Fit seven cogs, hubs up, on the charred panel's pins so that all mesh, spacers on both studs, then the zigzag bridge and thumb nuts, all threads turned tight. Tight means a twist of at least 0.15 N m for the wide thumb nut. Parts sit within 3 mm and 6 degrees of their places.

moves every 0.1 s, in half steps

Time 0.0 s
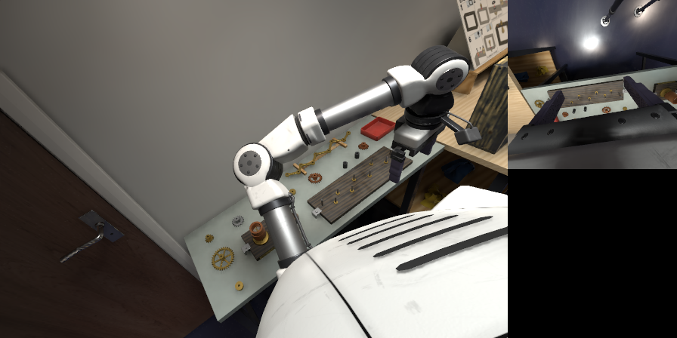C543 R568616351500600501419500442110e482587342

hold
B501498500
B503492500
B505484500
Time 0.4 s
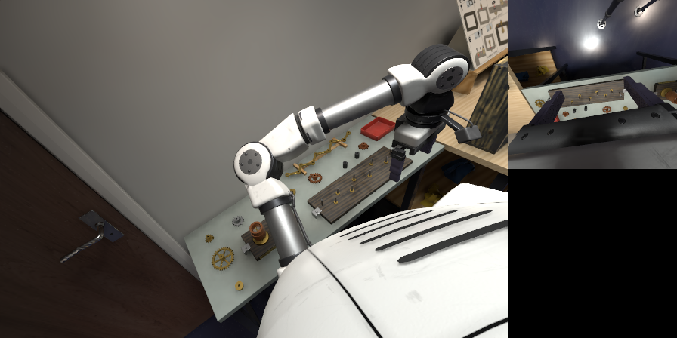C543 R569616352500600501419500442110e483587343

B508475500
B510468500
B512463500
B512461500
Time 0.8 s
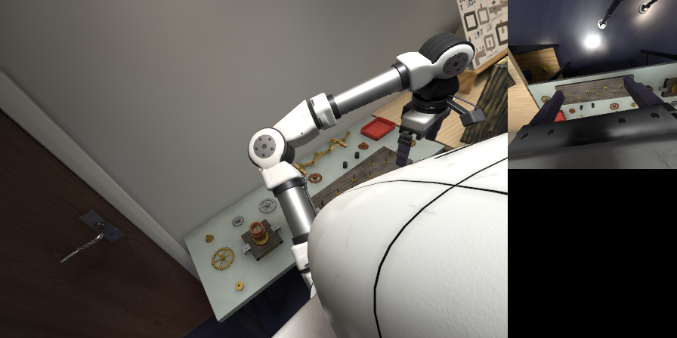C543 R577616363500600501419500442110e490587353

B513459500
B513460500
B512462500
B511466500
